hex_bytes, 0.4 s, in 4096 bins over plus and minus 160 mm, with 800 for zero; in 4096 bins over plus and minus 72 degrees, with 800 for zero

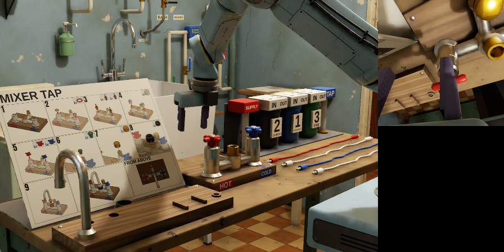R 34 271 1336, -6 99 10, 86 0 51, 56. Base. Camera 399, 0 20 98, 100 0 0

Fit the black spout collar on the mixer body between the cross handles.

6403F58368168D77A2395800800800
